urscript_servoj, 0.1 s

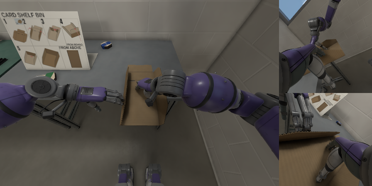R joints 81 40 -71 129 35 -74 47, 430 -22 874, 3 1 -100, 82 57 4, 96, tips 13 -12 123, 21 106 124, 4 106 125, -12 107 122. L joints 54 75 -45 126 113 -42 -57, 359 134 898, 5 -34 -94, -15 93 -34, 96, tips 15 12 123, 21 -105 124, 4 -109 125, -12 -107 122. Torso joints 407. Base. Head 0 55. Camera 165 0 1277, 58 0 -82, 0 -100 0
servoj([1.4076, 0.7068, -1.2470, 2.2507, 0.6146, -1.2971, 0.8258]) # right
rq_move(0) # right
set_thumb([0.013, -0.012, 0.123]) # right
set_index([0.021, 0.106, 0.124]) # right
set_middle([0.004, 0.106, 0.125]) # right
set_ring([-0.012, 0.107, 0.122]) # right
servoj([0.9502, 1.3014, -0.7936, 2.2033, 1.9781, -0.7310, -1.0010]) # left
rq_move(0) # left
set_thumb([0.015, 0.012, 0.123]) # left
set_index([0.021, -0.105, 0.124]) # left
set_middle([0.004, -0.109, 0.125]) # left
set_ring([-0.012, -0.107, 0.122]) # left
set_torso([0.407])
set_base([0.000, 0.000, 0.0000])
set_head([0.0001, 0.9590])

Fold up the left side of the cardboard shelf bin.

servoj([1.3993, 0.7020, -1.2564, 2.2300, 0.6215, -1.2872, 0.8198]) # right
set_thumb([0.019, -0.008, 0.125]) # right
set_index([0.021, 0.105, 0.124]) # right
set_middle([0.005, 0.109, 0.126]) # right
set_ring([-0.013, 0.107, 0.122]) # right
servoj([0.9564, 1.2786, -0.8038, 2.2053, 1.9449, -0.7287, -0.9726]) # left
rq_move(1) # left
set_thumb([0.015, 0.012, 0.124]) # left
set_middle([0.003, -0.115, 0.123]) # left
set_ring([-0.013, -0.107, 0.122]) # left
set_base([0.000, 0.000, 0.0001])
